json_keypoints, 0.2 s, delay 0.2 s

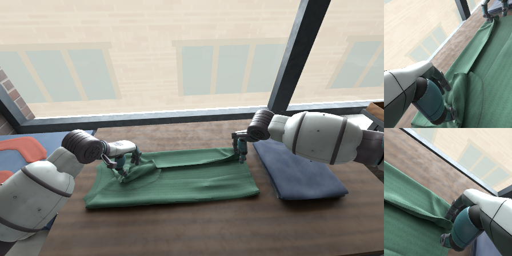R 729 -278 833, -20 -1 -98, 98 0 -20, 38, tips 21 29 153, 30 87 155, 6 87 154. L 683 208 864, 0 1 -100, -87 50 0, 45, tips 21 -25 153, 30 -90 155, 6 -91 155. Base. Head -5 40. Camera 190 -7 1473, 76 -7 -64, -9 -100 0
{"right": {"points": [752.7, -277.0, 950.3, 700.4, -278.0, 838.5, 757.1, -278.2, 827.0], "thumb": [21.1, 28.7, 153.3], "index": [30.0, 87.1, 154.6], "middle": [5.9, 86.9, 154.5]}, "left": {"points": [683.0, 207.5, 984.0, 655.1, 224.5, 864.0, 711.5, 192.2, 864.0], "thumb": [20.8, -25.4, 153.2], "index": [29.9, -90.5, 154.8], "middle": [5.6, -91.0, 154.6]}, "base": [0.0, 0.0, 0.000], "head": [-0.088, 0.699]}

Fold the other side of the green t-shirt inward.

{"right": {"points": [711.2, -276.0, 949.5, 658.0, -276.7, 838.1, 715.1, -276.9, 826.1], "thumb": [21.2, 28.4, 153.3], "index": [30.0, 87.4, 154.5]}, "left": {"points": [699.3, 200.6, 983.4, 675.5, 226.9, 863.4, 724.3, 175.0, 863.4], "thumb": [21.3, -22.4, 153.2], "index": [29.9, -92.9, 154.8], "middle": [5.6, -93.4, 154.6]}, "base": [-0.2, 0.0, 0.000]}
